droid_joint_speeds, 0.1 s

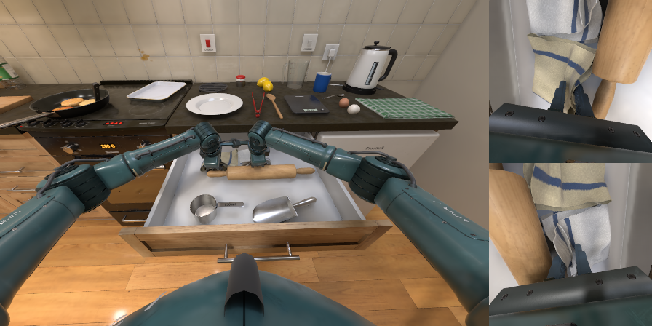R joints 72 12 -79 67 53 -73 -40, 627 -41 31, 42 4 -91, 90 9 42, 18. L joints 70 24 -76 78 51 -75 -39, 615 106 34, 43 -2 -90, -90 5 -43, 18. Torso joints 300. Base. Head 0 41. Camera 114 0 476, 75 0 -66, 0 -100 0

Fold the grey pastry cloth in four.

[0.04, 0.06, 0.03, 0.15, 0.02, -0.10, 0.05, 0.84, 0.04, 0.03, 0.03, 0.10, 0.03, -0.09, 0.03, 0.84, 0.000, 0.000, 0.000, 0.00, 0.00, 0.00]
